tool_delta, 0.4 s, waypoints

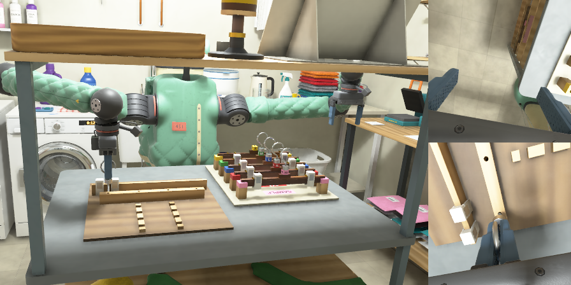R -292 398 1064, 0 100 0, 26 0 -97, 4. L 541 292 1504, 0 100 0, -97 0 -26, 110. Base. Camera 500, 1 26 97, 100 -5 0

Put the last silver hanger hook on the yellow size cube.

R562472467500500497496 L500499500 B500500500
